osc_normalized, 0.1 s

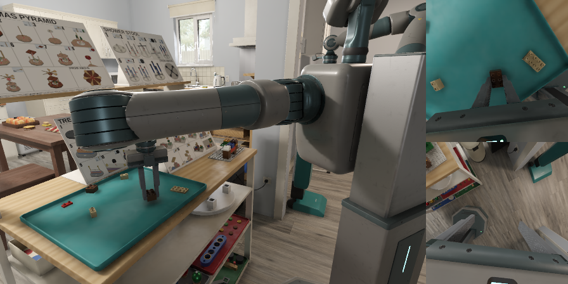R 460 -388 305, 0 0 -100, 0 -100 0, 128. L 339 556 37, 0 0 -100, 2 -100 0, 31. Base. Camera -431 671 458, 87 -40 -30, -42 -91 -1

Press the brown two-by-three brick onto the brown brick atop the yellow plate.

[0.000, 0.000, 0.000, 0.000, 0.000, 0.000, -1.00, 0.065, -0.111, 0.024, 0.001, -0.002, -0.046, 1.00, 0.000, 0.000, 0.000]
